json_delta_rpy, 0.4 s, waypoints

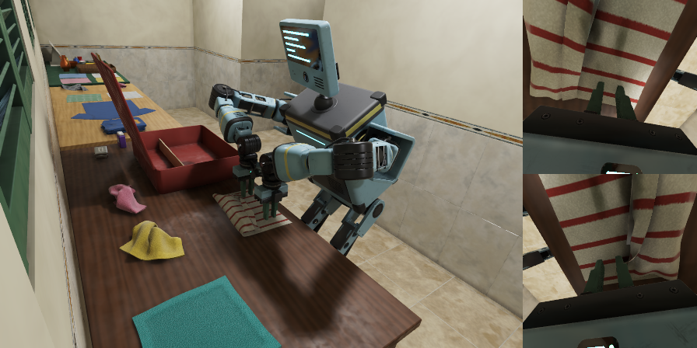R 404 -72 27, -1 0 -100, 100 1 -1, 22. L 407 99 26, -2 2 -100, -100 -1 1, 22. Base. Camera 956 843 654, -50 -74 -45, -85 53 6

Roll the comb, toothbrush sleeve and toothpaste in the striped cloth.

{"right": {"position": {"x": 4.3, "y": 2.2, "z": 36.5}, "rotation": {"roll": 4.9, "pitch": 0.0, "yaw": 0.5}, "grip": 0.73}, "left": {"position": {"x": 1.9, "y": 2.1, "z": 38.5}, "rotation": {"roll": -4.8, "pitch": -0.6, "yaw": 0.1}, "grip": 0.50}}
